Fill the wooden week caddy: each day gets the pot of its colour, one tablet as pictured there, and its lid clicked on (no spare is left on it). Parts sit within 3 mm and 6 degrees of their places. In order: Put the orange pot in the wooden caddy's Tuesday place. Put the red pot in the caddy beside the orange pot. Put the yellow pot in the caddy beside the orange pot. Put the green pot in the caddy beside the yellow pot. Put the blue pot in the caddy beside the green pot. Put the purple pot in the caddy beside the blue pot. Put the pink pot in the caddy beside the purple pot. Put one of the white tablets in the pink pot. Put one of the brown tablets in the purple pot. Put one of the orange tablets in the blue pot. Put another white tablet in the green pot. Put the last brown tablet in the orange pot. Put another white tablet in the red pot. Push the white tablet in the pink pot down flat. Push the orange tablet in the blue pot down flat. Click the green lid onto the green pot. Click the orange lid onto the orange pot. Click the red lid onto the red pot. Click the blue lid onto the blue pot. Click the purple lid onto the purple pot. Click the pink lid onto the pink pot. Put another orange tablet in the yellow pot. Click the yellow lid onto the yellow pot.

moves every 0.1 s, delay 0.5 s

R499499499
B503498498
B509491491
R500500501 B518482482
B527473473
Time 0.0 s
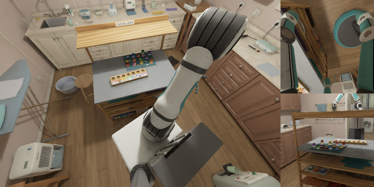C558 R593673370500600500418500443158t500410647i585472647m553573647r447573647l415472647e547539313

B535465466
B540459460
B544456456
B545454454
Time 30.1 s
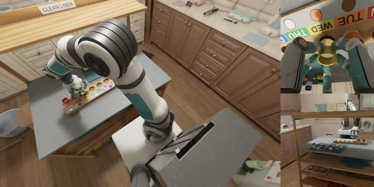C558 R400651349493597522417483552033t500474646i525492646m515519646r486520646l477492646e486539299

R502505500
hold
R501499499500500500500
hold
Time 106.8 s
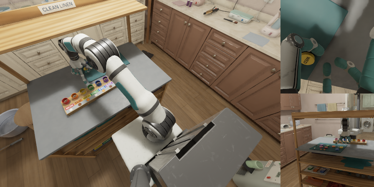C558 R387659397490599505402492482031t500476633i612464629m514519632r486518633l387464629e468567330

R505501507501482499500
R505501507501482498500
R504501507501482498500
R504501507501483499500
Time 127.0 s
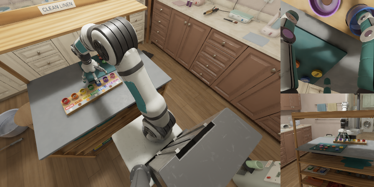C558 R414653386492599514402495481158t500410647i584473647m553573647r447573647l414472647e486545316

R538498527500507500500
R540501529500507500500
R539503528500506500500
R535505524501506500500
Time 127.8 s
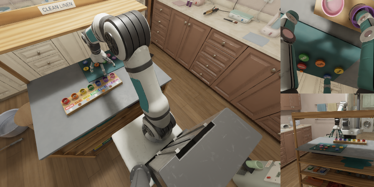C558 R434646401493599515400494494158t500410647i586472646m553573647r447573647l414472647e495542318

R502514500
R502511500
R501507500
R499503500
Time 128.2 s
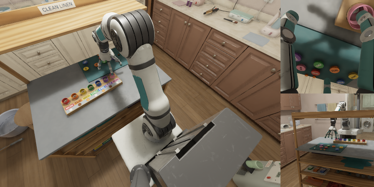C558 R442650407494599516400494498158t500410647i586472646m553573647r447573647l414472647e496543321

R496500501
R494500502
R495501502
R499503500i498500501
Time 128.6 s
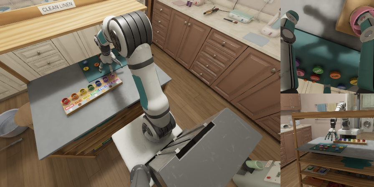C558 R442655407494599516400494499158t500410647i586472646m553573647r447573647l414472647e495544323

R502503497
R503504497
R502503498
R502502499
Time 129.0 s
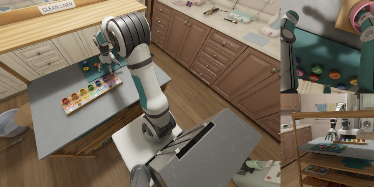C558 R440655408494599516400494499158t500410647i587472646m553573647r447573647l414472647e494545324

R502500498i501500500
R503500497
R503500496
hold
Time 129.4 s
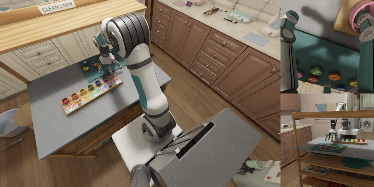C558 R440657407494599516400494499158t500410647i585472647m553573647r447573647l414472647e494545324

hold
hold
hold
R501497500i500499499
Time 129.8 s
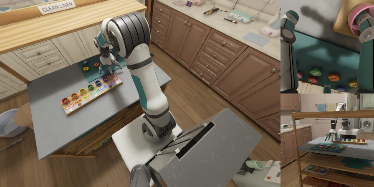C558 R441657406494599516400494499158t500410647i586473647m553573647r447573647l414472647e494545323

R501494500
R501488500
R501481500
R501476501
R500476499500501500500i500500501
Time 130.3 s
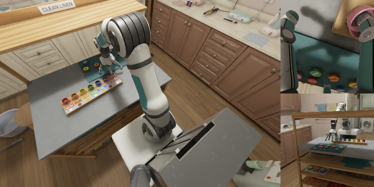C558 R441657406494599516400495499158t500410647i585473647m553573647r447573647l414472647e494545323

R496478493497503499500
R490480485495506498500
R486483478493509498500
R484485474491511497500
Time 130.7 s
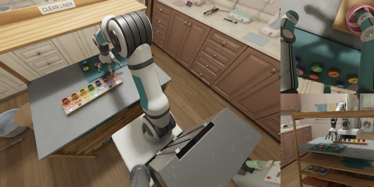C558 R441650406494598516400494498158t500410647i586472646m553573647r447573647l414472647e496543321

R484488473490511497500
R484491473491511496500
R486493476492510496500
R489494481494508497500
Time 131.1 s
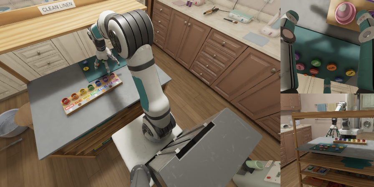C558 R437642400497599510400497507158t500410647i586472647m553573647r447573647l414472647e495542318

R495497489496504499500
hold
hold
hold
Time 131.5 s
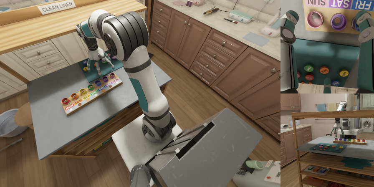C558 R430638389504600498403504523158t500410647i586472647m553573647r447573647l414472647e491543318

R508503508503500501500
R516507516505500501500
R523510523507499502500
R527512527509499502500
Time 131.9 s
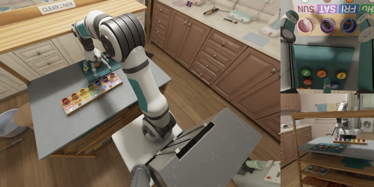C558 R428638386505600494404506526158t500410647i586472647m553573647r447573647l414472647e490544318

R528512529510499502500
R527512529510499502500
R524510525508499502500
R520510519507499502500
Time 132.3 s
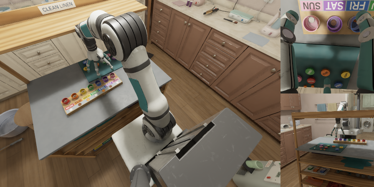C558 R433641392503600500404503526158t500410647i586472647m553573647r447573647l414472647e493543319

R512513511
R506518503
R502521500
R501520499
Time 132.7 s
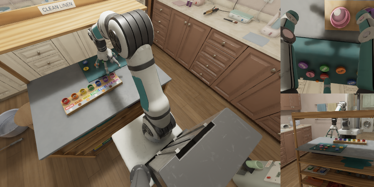C558 R444646405500599513403497525158t500410647i586472647m553573647r447573647l414472647e497542320

R501514499
R501507499
R499501500
R497500501
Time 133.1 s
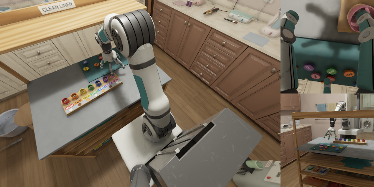C558 R447653408499599517403495524158t500410647i586472647m553573647r447573647l414472647e497543322

R496500501
R497499501i500501500
R499497501
R500495500
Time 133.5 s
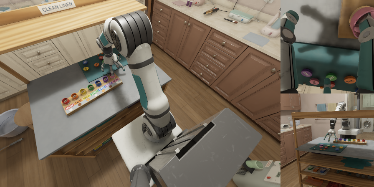C558 R447657408499599516403495524158t500410647i586472647m553573647r447573647l414472647e496544324

R502488499
R503481499
R503477499
R500476498
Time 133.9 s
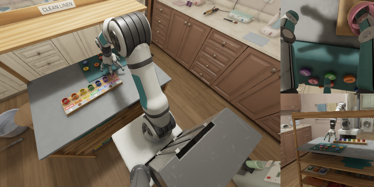C558 R445657408499599516403495524158t500410647i586472647m553573647r447573647l414472647e495545324

R492480494500497500500
R484485488500493500500
R475492481500489500500
R469496476500487500500
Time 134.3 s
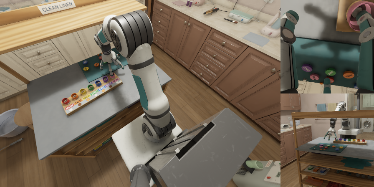C558 R446651408499599517403495524158t500410647i586472647m553573647r447573647l414472647e497543322

R465500474499486500500
R463502473499486500500
R464504474500486501500
R467504476500486501500
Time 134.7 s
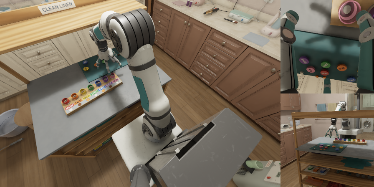C558 R439644403497599517401495515158t500410647i586472647m553573647r447573647l414472647e496541318

R473504480500488501500
R479505484500491501500
R489509490
R497513495
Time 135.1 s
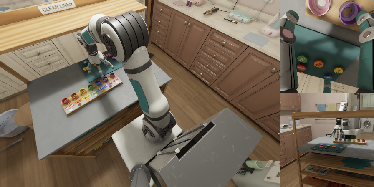C558 R423645392494599516400495494158t500410647i586472647m553573647r447573647l414472647e491542315

R501515498500500500500
R502514498
R502510499
R502506500
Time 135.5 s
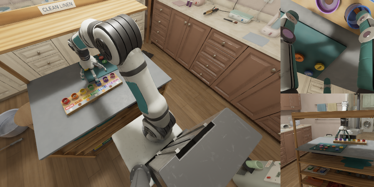C558 R413648386492599515402495481158t500410647i586472647m553573647r447573647l414472647e487543315

R501502501
R501500502
R500499504i499500500
R499499506
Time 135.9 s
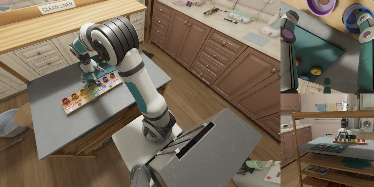C558 R413654385492599515402495481158t500410647i586472647m553573647r447573647l414472647e486544316

R499499507
R499498506
R500497503
R501495500
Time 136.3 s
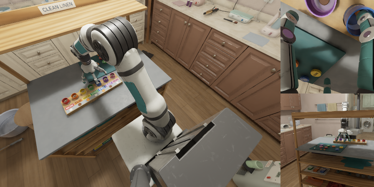C558 R413655386492599514402495481158t500410647i587472647m553573647r447573647l414472647e485545316

R501497499
R502500498
R502504498
R502506498
